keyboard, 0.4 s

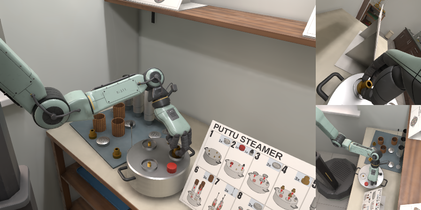R 89 614 782, 1 100 1, 64 0 -77, 14, tips 19 39 148, 31 72 150, 8 72 149, -13 51 67. Base. Camera 752, 2 49 87, 100 -3 0

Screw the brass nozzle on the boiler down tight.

> d1 r1 w1 e15 x14
